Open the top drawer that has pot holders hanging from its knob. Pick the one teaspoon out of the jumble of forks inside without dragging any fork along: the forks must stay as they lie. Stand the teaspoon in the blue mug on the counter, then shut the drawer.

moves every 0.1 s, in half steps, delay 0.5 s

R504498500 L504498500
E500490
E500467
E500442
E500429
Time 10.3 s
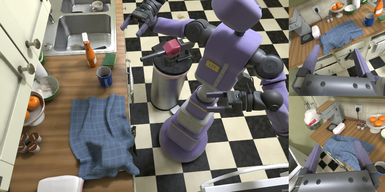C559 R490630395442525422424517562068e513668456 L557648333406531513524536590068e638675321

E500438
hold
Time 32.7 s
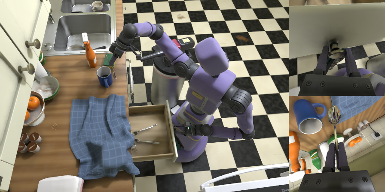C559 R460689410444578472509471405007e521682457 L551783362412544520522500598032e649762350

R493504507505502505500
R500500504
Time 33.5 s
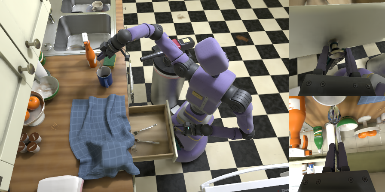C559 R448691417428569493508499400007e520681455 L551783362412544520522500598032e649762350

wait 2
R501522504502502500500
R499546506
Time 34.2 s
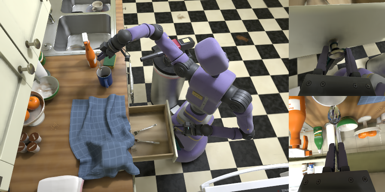C559 R448692417428570493509499400007e520681455 L551783362412544520522500598032e649762350

R506564501
R504546500
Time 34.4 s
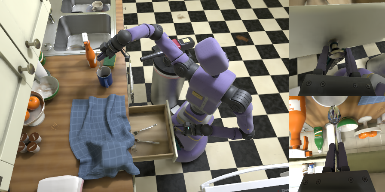C559 R448695418428570494508500400007e519684457 L551783362412544520522500598032e649762350

R504532500e496518503
R506524501e496518503
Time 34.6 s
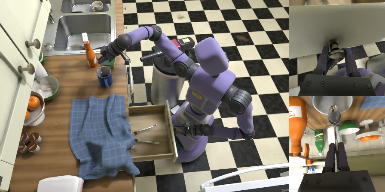C559 R447702418428569495508500400007e518689460 L551783362412544520522500598032e649762350

R506520501500500500514e498510502
R504512502
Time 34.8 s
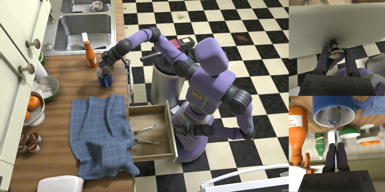C559 R447710418428569495508501400007e518693461 L551783362412544520522500598032e649762350

hold
hold
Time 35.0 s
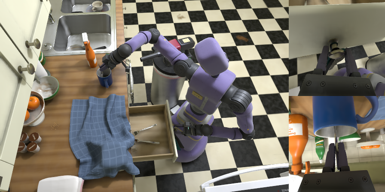C559 R447715418428569495508501400007e518695462 L551783362412544520522500598032e649762350

hold
hold
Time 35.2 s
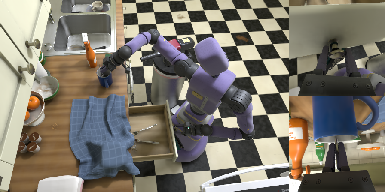C559 R448718418428569495508501400007e518696462 L551783362412544520522500598032e649762350

hold
hold
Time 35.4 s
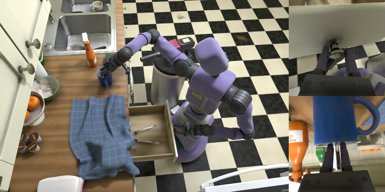C559 R448719418428569495508501400021e518695462 L551783362412544520522500598032e649762350

hold
R504496502
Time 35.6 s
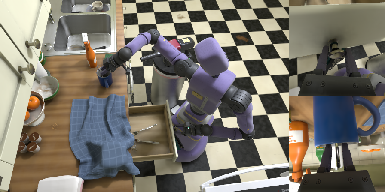C559 R448719418428569495508501400021e518695462 L551783362412544520522500598032e649762350

hold
hold
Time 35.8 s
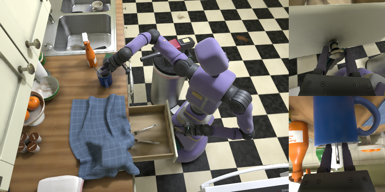C559 R448719418428569495508501400021e518695462 L551783362412544520522500598032e649762350

hold
R510490501500500500503
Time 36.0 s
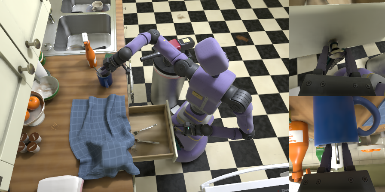C559 R448719418428569495508501400021e518695462 L551783362412544520522500598032e649762350

R524472503
R536454504500500500509 L496500500
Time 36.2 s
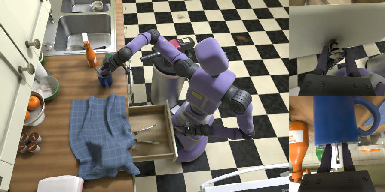C559 R448718418428570495508501400021e518695462 L551783362412544520522500598032e649762350

R544444505 L480500498
R548438506500500500525 L460500497
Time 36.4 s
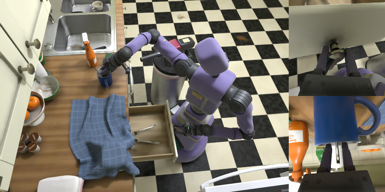C559 R448718418428569495508501400021e518695462 L551783362412544520522500598032e649762350

R550432504 L444500495
R546438504500500500524 L436500494
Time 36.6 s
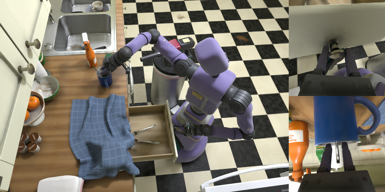C559 R449717418428570495508501400022e519694463 L551783362412544520522500598032e649762350

R536452504 L430500493
R522468503 L424500493
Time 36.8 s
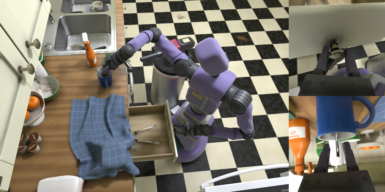C559 R453711419428570495507501400030e521691464 L550783361413544520522500598032e647763350

L424500493
L424500493
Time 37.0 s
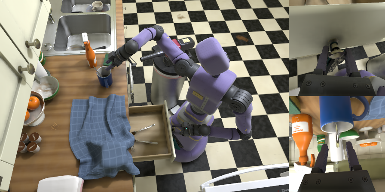C559 R458704419428569495507501400051e524688465 L545783361413544520522500598032e640766350

L424500493
R504498500 L426498493
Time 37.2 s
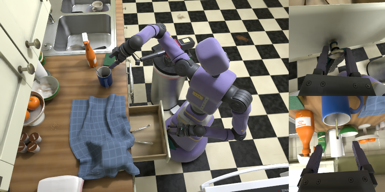C559 R463698420428569495507501400068e526686465 L537783360413544520522499597033e632768350

L426498493
L428498493
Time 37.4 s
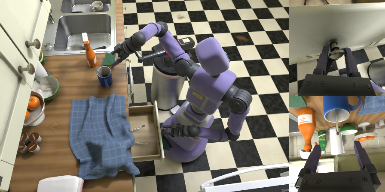C559 R465695420428569495507501400068e527685465 L529783360413544520522499597033e624768350

L432498494498498502500
L442498495
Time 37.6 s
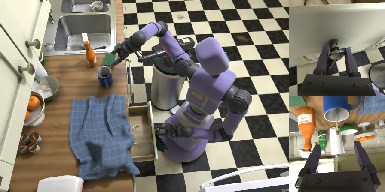C559 R464695420428569495507501400068e527685465 L520783359413544521522499597033e615768349

L454498494
L468498496
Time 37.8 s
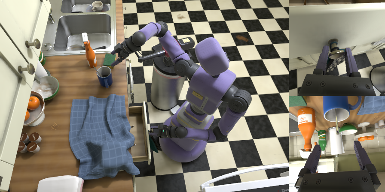C559 R464695420428569495507501400068e527685465 L511783358413544521523499597033e607766349

L480498498
L488498499
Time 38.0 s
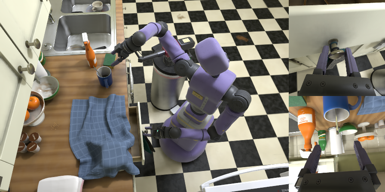C559 R464695420428569495507501400068e527685465 L503783357413544521523499597033e599763349

L492498499
L492498499
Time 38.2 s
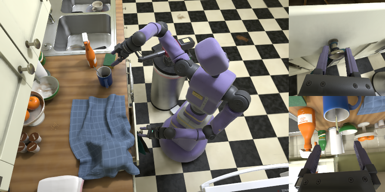C559 R464695420428569495507501400068e527685465 L497783357413544521523499597033e594760350

L494498499
L496498500
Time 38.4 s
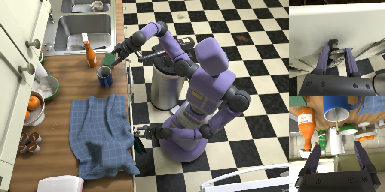C559 R464695420428569495507501400068e527685465 L494783356413544521522499597032e591759350

L498498500
L500498500
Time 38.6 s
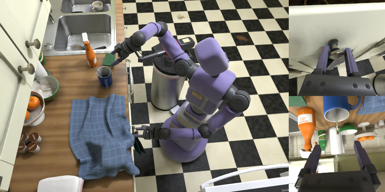C559 R464695420428569495507501400068e527685465 L492783356413544521522499597032e590758350

L500498500
L500498500
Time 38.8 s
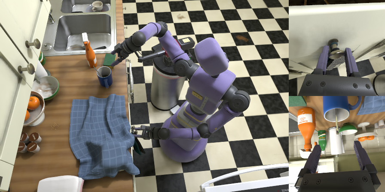C559 R464695420428569495507501400068e527685465 L491783356412544521522499597032e589757350

L498498498
L498498498
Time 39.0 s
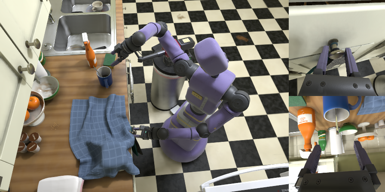C559 R464695420428569495507501400068e527685465 L490783356412544520522499597032e588756350

hold
hold
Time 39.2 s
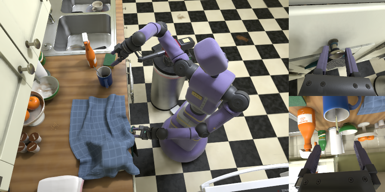C559 R464695420428569495507501400068e527685465 L489783356412544520522499597032e587756350

L502498500500500500500
hold
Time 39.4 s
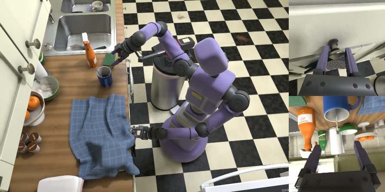C559 R465695420428569495507501400068e527685465 L489783356412544520522499597032e586755351

hold
hold
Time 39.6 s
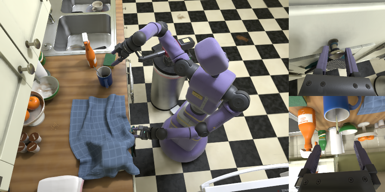C559 R465695420428569495507501400068e527685465 L489783356412544520522499597032e586755351

hold
L504498500
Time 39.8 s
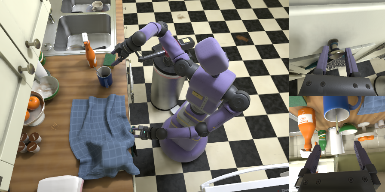C559 R465695420428569495507501400068e527685465 L489783356412544520522499597032e586755351

hold
hold
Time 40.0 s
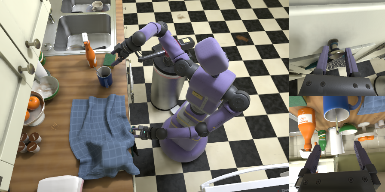C559 R464695420428569495507501400068e527685465 L489783356412544520522499597032e586755351

hold
L502498500500500500517
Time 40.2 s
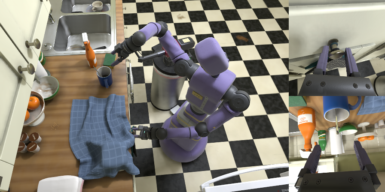C559 R464695420428569495507501400068e527685465 L489783356413544520522499597032e586755351

hold
hold
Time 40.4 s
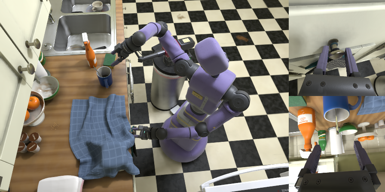C559 R464695420428569495507501400068e527685465 L489783356412544520522499598032e586755351

hold
hold
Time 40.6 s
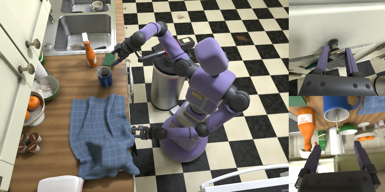C559 R464695420428569495507501400068e527685465 L489783356412544520522499597032e586755351

L506496503
L512496501
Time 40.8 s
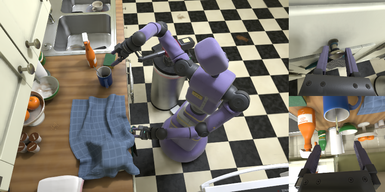C559 R465695420428569495507501400068e527685465 L489783356413544520522499597032e586755351

L524492501
L540488503500500502504
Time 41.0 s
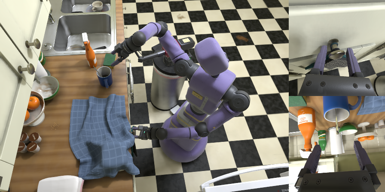C559 R464695420428569495507501400068e527685465 L488783356413544520522499597049e586755351

L556486507
L565484508500500500514
